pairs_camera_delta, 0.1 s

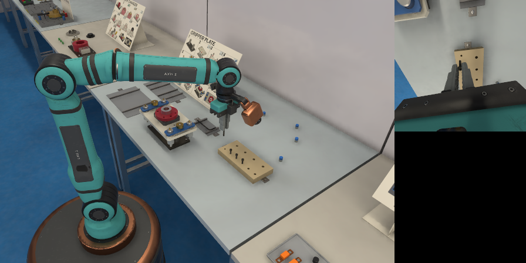R 103 -21 1232, 1 80 60, 76 -39 52, 9. Base. Camera 1700, -1 -80 -59

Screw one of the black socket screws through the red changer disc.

position x=-45 y=-49 z=-3 rotation rx=-0.1 ry=-16.0 rz=-11.8 grip=-5 | base forward=+0 left=+0 turn_left=+0.0
